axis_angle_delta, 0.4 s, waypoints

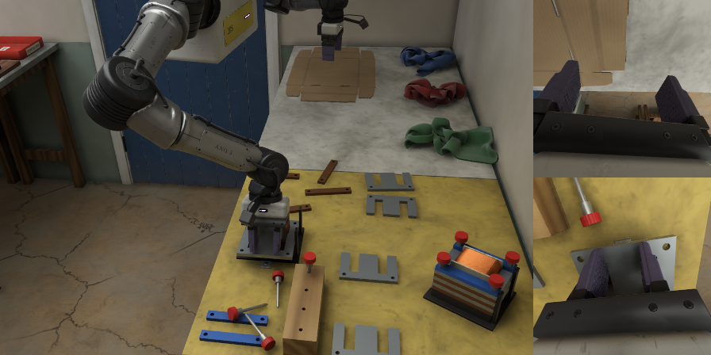R 325 -503 56, 5 -29 -96, -99 -17 0, 39. L 262 365 179, 0 0 -100, 0 -100 0, 94. Base. Camera 649 -1330 793, -30 79 -54, 94 33 -4

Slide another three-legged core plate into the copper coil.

right position: 0.1 0.5 -0.1; rotation: 0.69 -0.54 0.48 0.1; gripper: 5.0
left position: 0.0 0.0 0.0
base: 0.0 0.0 0.0
